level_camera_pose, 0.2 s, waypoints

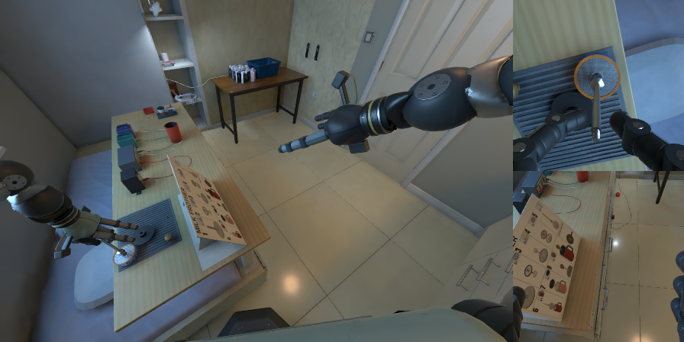R 123 241 360, -51 63 59, 76 0 65, 126, tips 0 -75 145, 23 74 147, 0 74 147, -23 74 147. L -515 571 236, 0 100 0, -98 0 -21, 18, tips 0 19 145, 23 -103 129, 0 -17 147, -23 -101 131. Base. Camera 740, 0 71 70, 100 0 0
R531560340449563559576500565126t500500500i500500500m500500500r500500500 L371643309500600500402500479018t500500500i500500500m500500500r500500500 B500500500

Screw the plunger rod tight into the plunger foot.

L371643309500600500421500439019t500501500m500499499r500498499
